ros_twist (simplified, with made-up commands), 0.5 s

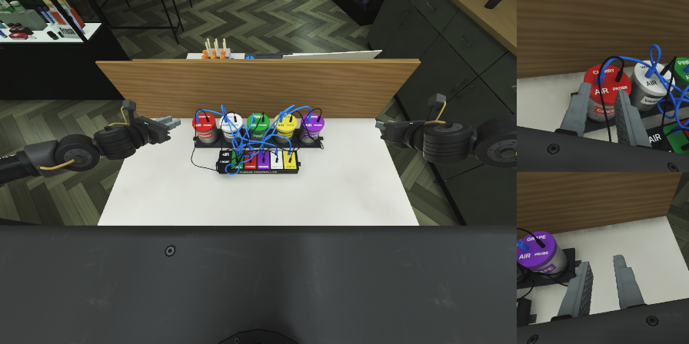R 516 -420 267, 81 0 -59, 4 -100 6, 25. L 568 313 228, 82 -37 -44, -41 -91 0, 27. Base. Head 0 63. Camera 113 0 704, 46 0 -89, 0 -100 0

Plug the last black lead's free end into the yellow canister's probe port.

right_twist: {linear: {x: 0.000, y: 0.000, z: 0.000}, angular: {x: 0.00, y: 0.00, z: 0.00}}
right_gripper: {position: 0.025}
left_twist: {linear: {x: -0.062, y: 0.028, z: 0.052}, angular: {x: 0.00, y: 0.00, z: 0.00}}
left_gripper: {position: 0.027}
cmd_vel: {linear: {x: 0.000, y: 0.000}, angular: {z: 0.000}}
head: {pan: 0.00, tilt: 0.00}
